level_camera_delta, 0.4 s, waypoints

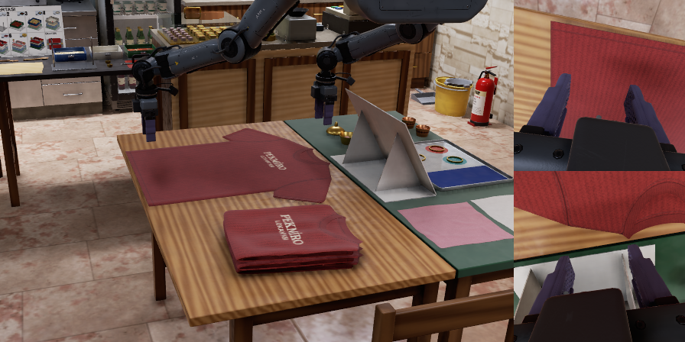R 244 685 2110, 0 100 0, -32 0 95, 62. L -326 685 1912, 0 100 0, -32 0 95, 62. Base. Camera 887, 1 39 92, 100 -2 0

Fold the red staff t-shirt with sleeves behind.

R500593500 L500593500
